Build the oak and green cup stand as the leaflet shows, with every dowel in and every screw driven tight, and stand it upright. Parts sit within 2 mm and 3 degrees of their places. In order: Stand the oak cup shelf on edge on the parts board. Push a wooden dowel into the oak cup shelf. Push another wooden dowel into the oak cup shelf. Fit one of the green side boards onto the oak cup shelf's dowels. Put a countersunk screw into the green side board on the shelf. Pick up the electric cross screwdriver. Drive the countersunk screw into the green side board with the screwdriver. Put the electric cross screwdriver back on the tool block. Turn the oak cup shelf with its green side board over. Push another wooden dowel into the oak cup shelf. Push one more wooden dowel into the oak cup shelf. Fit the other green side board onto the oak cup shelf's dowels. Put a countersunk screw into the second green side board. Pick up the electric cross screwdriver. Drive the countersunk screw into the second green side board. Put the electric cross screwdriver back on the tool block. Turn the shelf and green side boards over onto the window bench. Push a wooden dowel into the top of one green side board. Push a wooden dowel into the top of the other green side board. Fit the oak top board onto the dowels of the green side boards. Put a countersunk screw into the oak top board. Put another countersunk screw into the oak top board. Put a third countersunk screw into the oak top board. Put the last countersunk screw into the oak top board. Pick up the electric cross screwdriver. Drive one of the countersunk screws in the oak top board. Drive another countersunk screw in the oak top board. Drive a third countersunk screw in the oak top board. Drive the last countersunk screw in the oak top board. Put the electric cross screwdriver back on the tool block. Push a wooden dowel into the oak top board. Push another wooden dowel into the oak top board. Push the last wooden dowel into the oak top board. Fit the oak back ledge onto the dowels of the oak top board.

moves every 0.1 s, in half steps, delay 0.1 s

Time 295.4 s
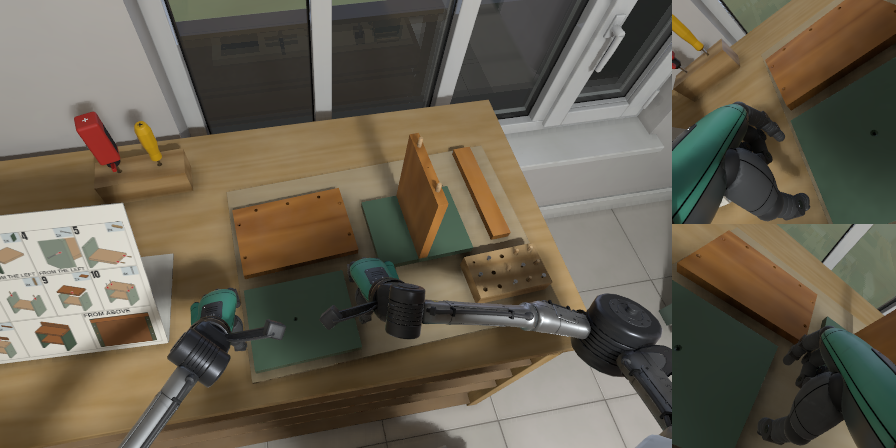C560 R511702328491600498477500597045t516506624i515588625m506544575r490540566l479539559e606670302 L459703316509600502523500403044t515493624i515413626m506456574r490460567l479461559e426640213

hold
hold
hold
hold
L500500500
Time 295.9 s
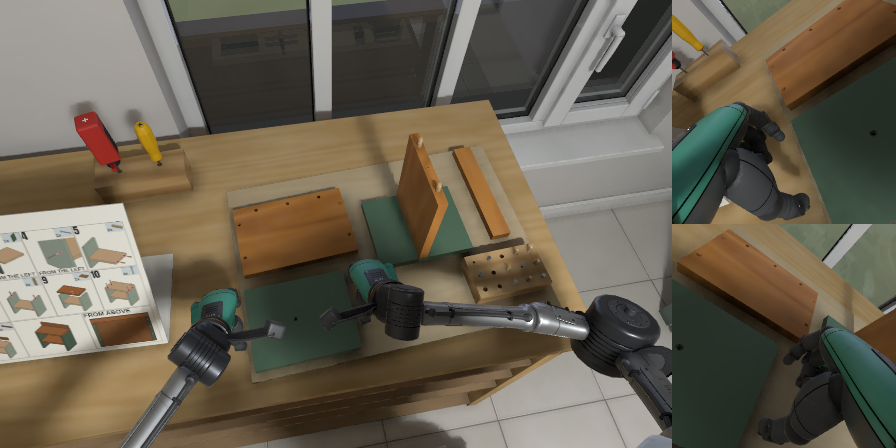C560 R511702328491600498477500597045t516506624i515588625m506544575r490540566l479539559e606670302 L459703316509600502523500403044t515493624i515413626m506456574r490460567l479461559e426640213

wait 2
R500516500 L502516501
R501534498 L503532499
R501542498 L501542498
R501538498 L501538498
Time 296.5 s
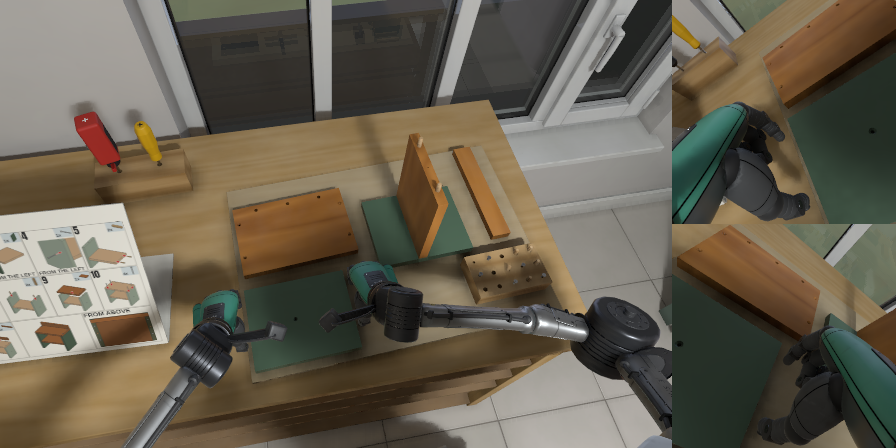C560 R511705328491600498477500597045t516506624i515588625m506544575r490540566l479539559e606671301 L460706316509600502523500403044t515493624i515413626m506456574r490460567l479461559e427641214

R500530500 L500530500
R498522499 L500520500
R492510497 L506510502
R484502495 L515504503
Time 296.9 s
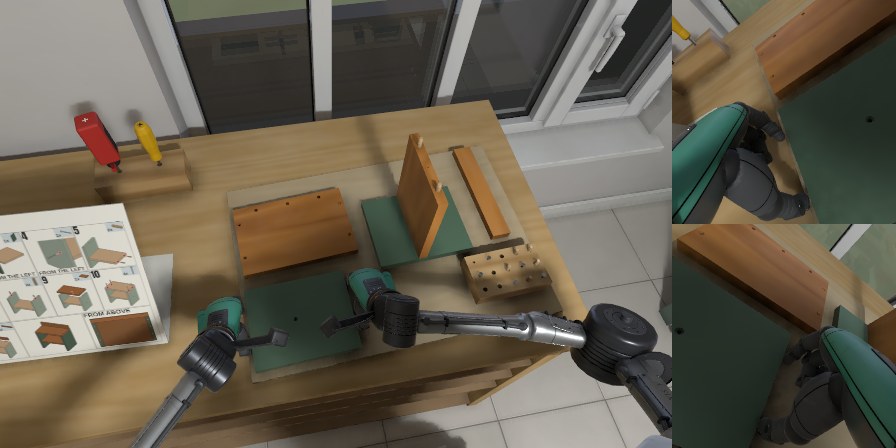C560 R511712328491600498477500597045t516506624i515588625m506544575r490540566l479539559e607674299 L460713316509600502523500403044t515493624i515413626m506456574r490460567l479461559e427643215

R482498495 L519500503
R480498494 L521500504t502501500
R482498495t503501500 L519500503t503501500
R484496495i502499500 L517498504t504500500
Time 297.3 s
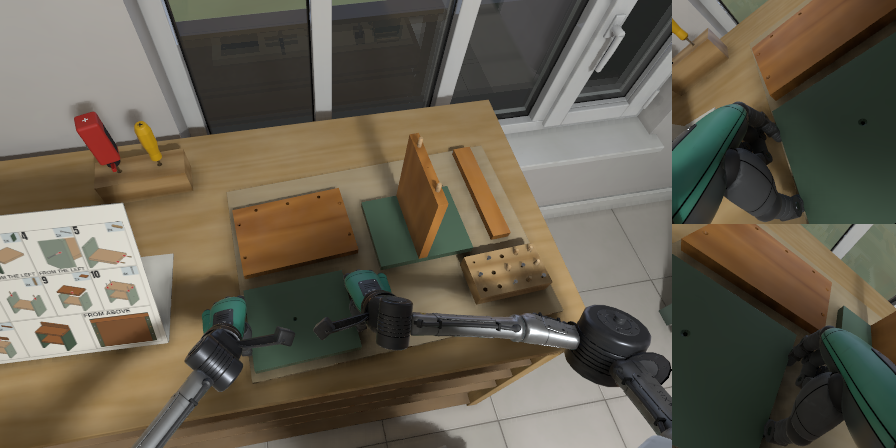C560 R509712328492600498477500597045t511506624i513588625m506544575r490540566l479539559e604674299 L461713317508600502523500403044t511493624i513412625m506456574r490460567l479461559e427643216

R487488494 L515490503i503501500
R488478492t506501501 L515480503
R488470492i503498501e492486509 L516470501t506501501
R488468492t508501501i504498501 L516468501t508501501i504501500e499488502
